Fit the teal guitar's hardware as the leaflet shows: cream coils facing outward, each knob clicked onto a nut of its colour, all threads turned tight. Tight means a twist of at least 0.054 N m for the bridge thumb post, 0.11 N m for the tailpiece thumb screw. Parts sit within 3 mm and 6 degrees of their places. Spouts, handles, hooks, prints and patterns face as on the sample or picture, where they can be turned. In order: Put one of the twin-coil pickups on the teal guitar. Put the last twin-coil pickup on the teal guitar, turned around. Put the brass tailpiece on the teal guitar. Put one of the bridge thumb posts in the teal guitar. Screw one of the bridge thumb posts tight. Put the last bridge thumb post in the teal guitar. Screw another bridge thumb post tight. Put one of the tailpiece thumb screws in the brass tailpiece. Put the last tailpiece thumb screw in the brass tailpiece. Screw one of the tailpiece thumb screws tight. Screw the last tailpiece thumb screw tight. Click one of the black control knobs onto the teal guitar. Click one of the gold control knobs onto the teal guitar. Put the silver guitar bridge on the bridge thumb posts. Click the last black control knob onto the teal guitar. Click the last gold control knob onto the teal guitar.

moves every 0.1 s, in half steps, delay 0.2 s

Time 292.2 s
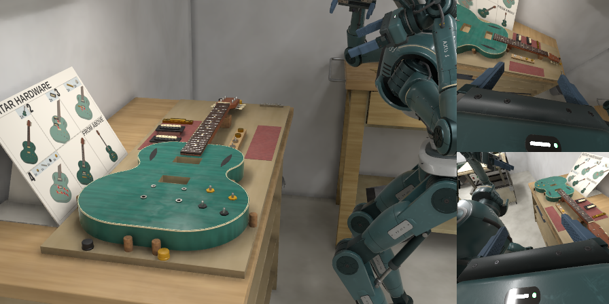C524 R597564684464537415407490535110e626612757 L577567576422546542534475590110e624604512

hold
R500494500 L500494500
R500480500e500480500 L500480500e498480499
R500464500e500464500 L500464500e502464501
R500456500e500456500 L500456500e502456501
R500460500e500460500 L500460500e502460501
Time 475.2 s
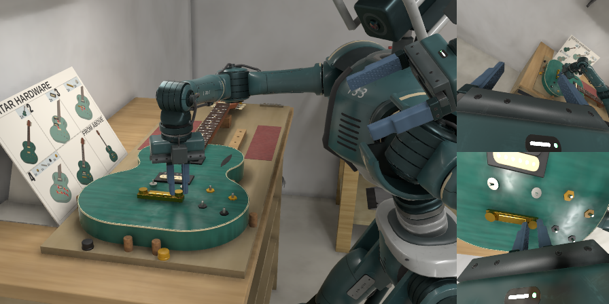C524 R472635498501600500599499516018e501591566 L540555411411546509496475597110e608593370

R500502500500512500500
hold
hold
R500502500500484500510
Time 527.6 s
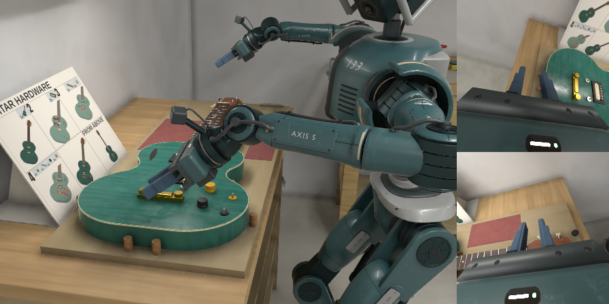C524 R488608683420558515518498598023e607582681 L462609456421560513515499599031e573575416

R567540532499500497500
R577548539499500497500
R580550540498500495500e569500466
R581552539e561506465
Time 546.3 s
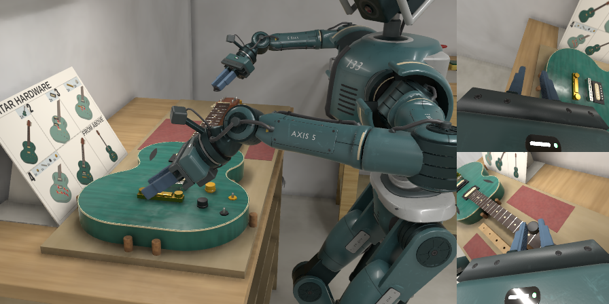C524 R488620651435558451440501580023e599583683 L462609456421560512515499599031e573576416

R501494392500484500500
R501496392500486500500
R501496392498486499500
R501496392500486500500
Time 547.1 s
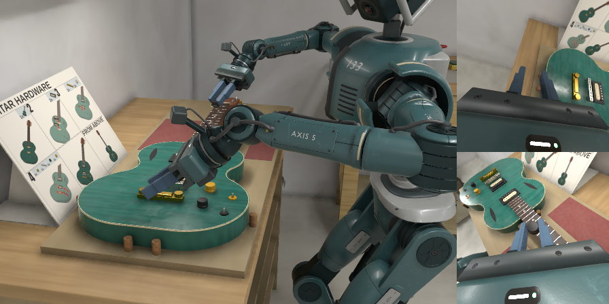C524 R488618603447558438424501565023e577583683 L462609456421560512515499599031e573576416

R504502393500486500500
R505504392498486499500
R505504392497486501500e409496454
R507504393500486500500
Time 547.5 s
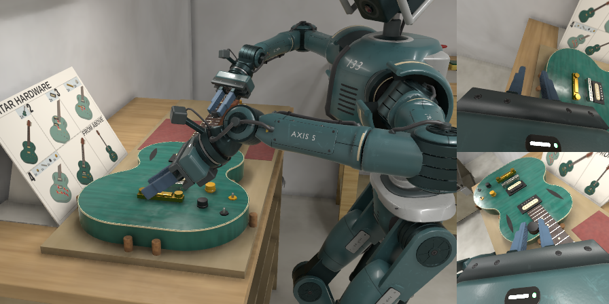C524 R489618579454558433418501557023e557582678 L462609456421560512515499599031e573576416

R507504393500488500500
R507506393500488500500
R507508393500486500500
R509510393500486500500e430508420
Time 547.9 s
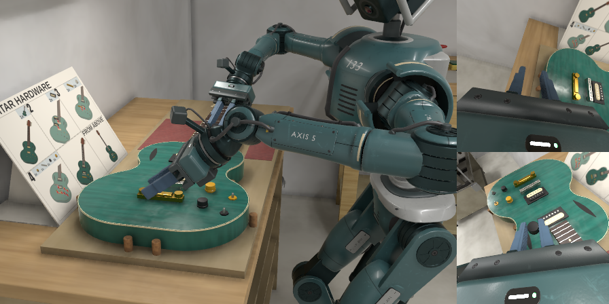C524 R491619558461558428413501549023e537582666 L462609456421560512515499599031e573576416

R509510393499486502500e437510413
R509510393499486502500e445508412
R508512395500486500500
R510516396500488500500
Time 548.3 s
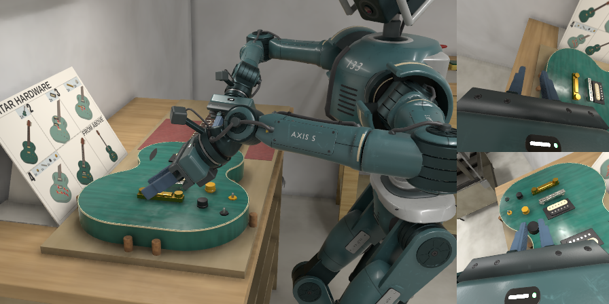C524 R493621531470557424407501538023e521584648 L462609456421560512515499599031e573576416

R510516394500488500500e468512405
R510518396499486502500e475508399
R511522399499486502500e483508406
R509526407500488500500
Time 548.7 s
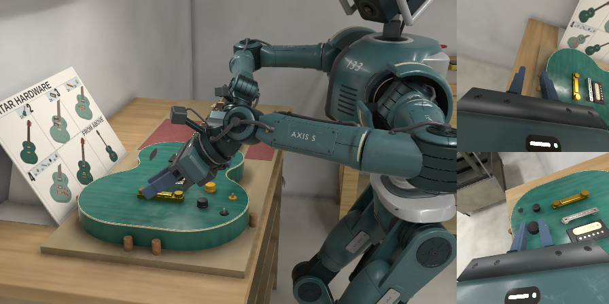C524 R495624508478557421404501528023e512587626 L462609456421560512515499599031e573576416

R507526426500492500500
R504524449500494500500
R502520472
R501514489500498500500
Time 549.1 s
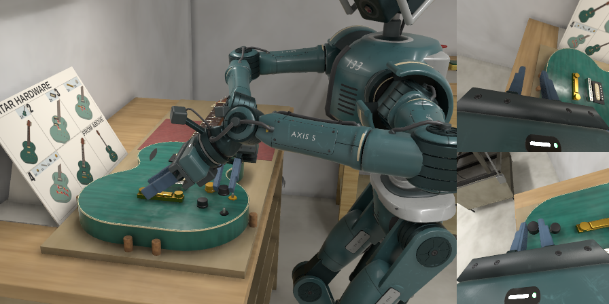C524 R497629488485557420402501520023e509589607 L462609456421560512515499599031e573576416

R499508497
hold
R500502500
hold
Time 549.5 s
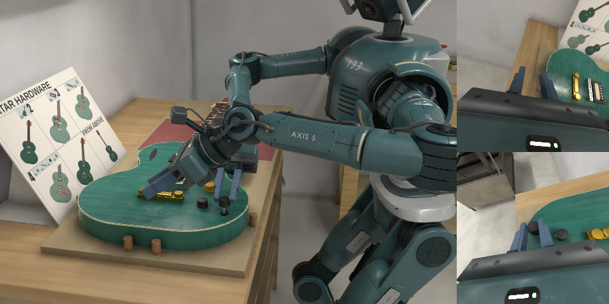C524 R498632484486557419402501518023e509591603 L462609456421560513515499599031e573576416

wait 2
R500504500
R500510500497500501500
R500516500
R500518500
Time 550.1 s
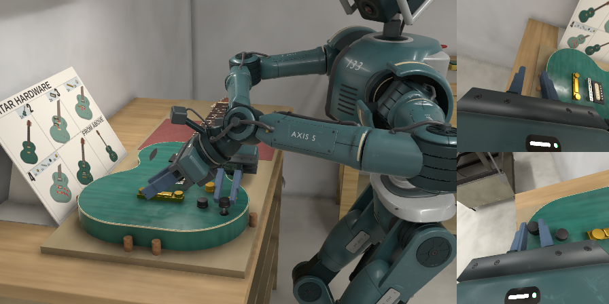C524 R498633483486557419402501518023e509591603 L462609456421560513515499599031e573576416

R500514500
R500508500
R500504500
hold
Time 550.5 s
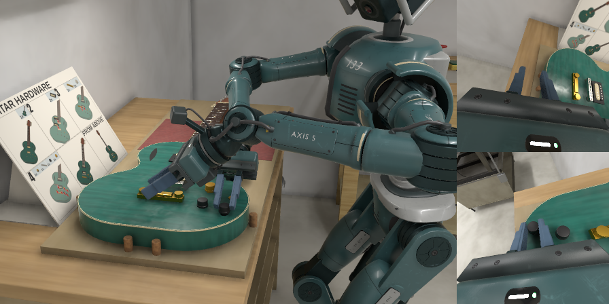C524 R498636483486556419402501518023e510594603 L462609456421560513515499599031e573576416

hold
R500508500503500499500
R500512500
R500518500504500500500
R500522500
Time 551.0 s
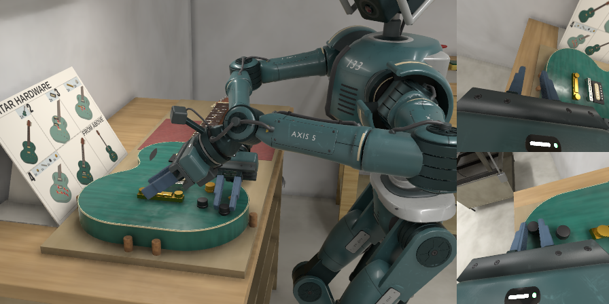C524 R498637483486556419402501518023e510594603 L462609456421560512515499599031e573576416

R500528500505500498500
R500532500508500497500
R500536500e501500489
R499538502e500498491
Re501504494
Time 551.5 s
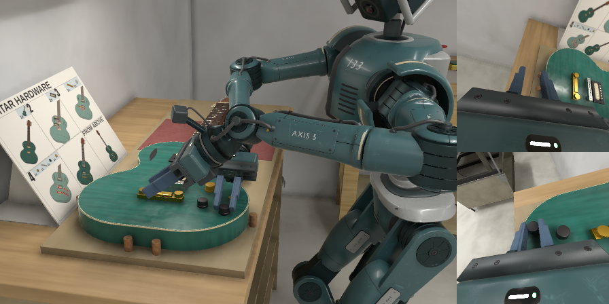C524 R498637483486556418402501517023e510595603 L462609456421560512515499599031e573576416

hold
hold
hold
R500516500505500498500
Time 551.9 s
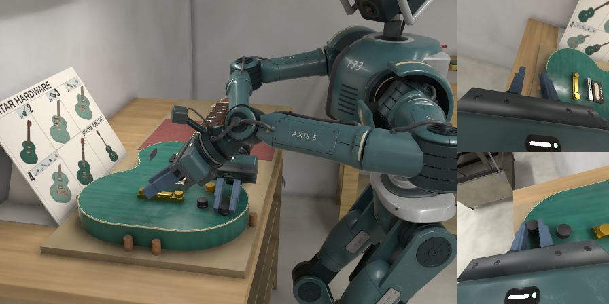C524 R498638483486557419401501517022e510594602 L462609456421560512515499599031e573576416

R500506500503500499500
R500500500
R500496500500500500500
R500494500
hold
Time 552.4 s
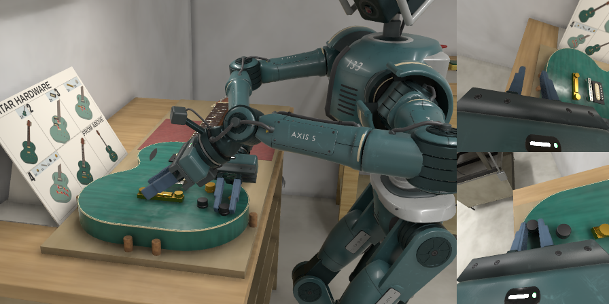C524 R498638483486557419402501517022e510594603 L462609456421560513515499599031e573576416

hold
hold
R500500500498500499510
R500500500500500500509
hold
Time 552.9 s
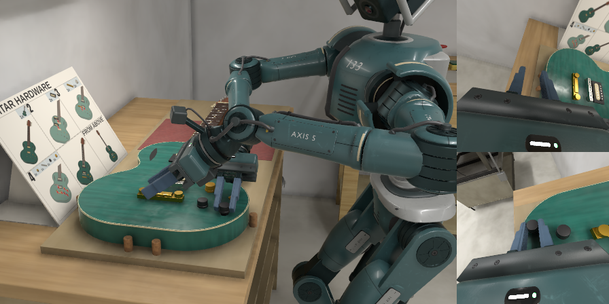C524 R498637483486557419402501517022e510594603 L462609456421560513515499599031e573576416

R500500500500500500500
R499492502
R500476504
R501470503
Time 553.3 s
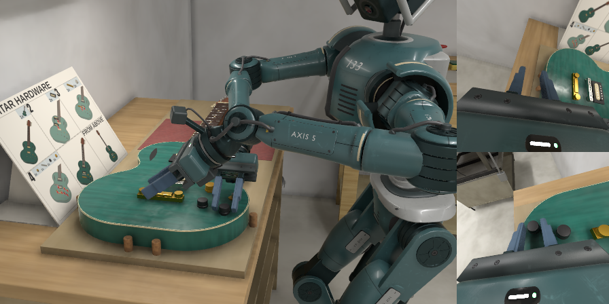C524 R498637483486557419402501517031e510594603 L462609456421560513515499599031e573576416

R502478501
R500488500
R500496500
hold
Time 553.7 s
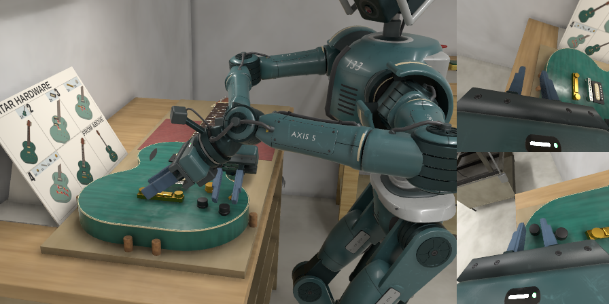C524 R498633484486557419402501517031e509591604 L462609456421560513515499599031e573576416

R500502500500500500476
hold
hold
R500500500
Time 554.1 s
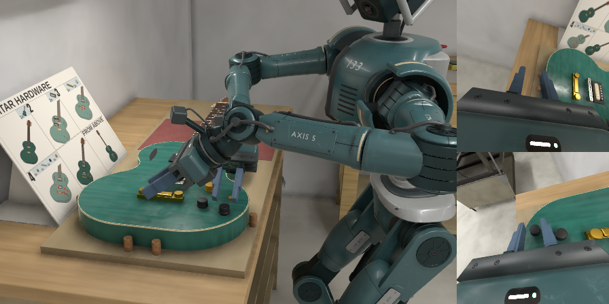C524 R498632484486557419402501517028e509591604 L462609456421560513515499599031e573576416

hold
hold
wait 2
R500506500
R500514500502500501500
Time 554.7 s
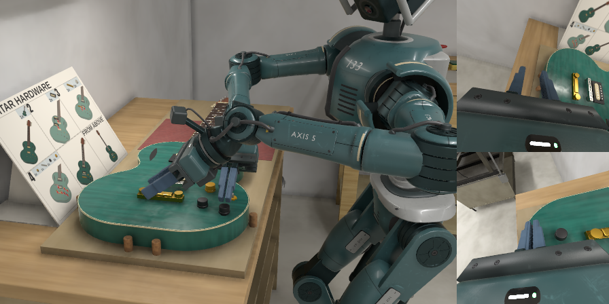C524 R498632484486557419402501517004e509591604 L462609456421560513515499599031e573576416

R500516500503500499500
R500516500503500499500
R500520500
R500528500505500498500
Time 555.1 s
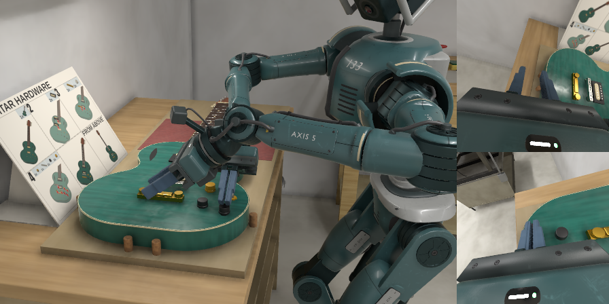C524 R498634484486557419402501517004e509592603 L462609456421560513515499599031e573576416

R499534502
R499540502508502497500e501504489
R498544504510502498500
R498546504
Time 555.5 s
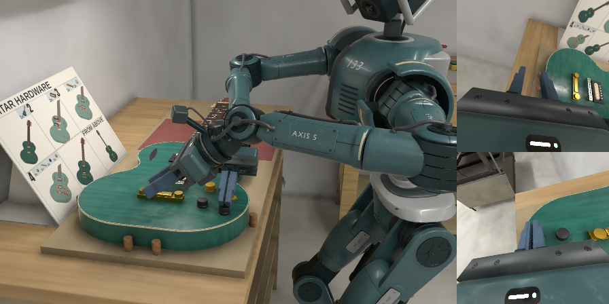C524 R498634484486556418401501517004e509592603 L462609456421560512515499599031e573576416

hold
hold
R499536506
R499524506509502495500
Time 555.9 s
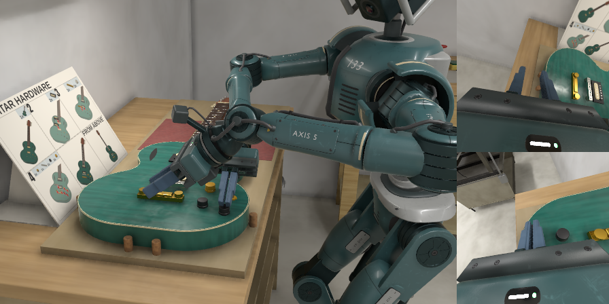C524 R498634483486556418401500517004e509592603 L462609456421560512515499599031e573576416

R498510504506502496500
R499496502503500499500
R502490501500500500500
R501486498498500499527
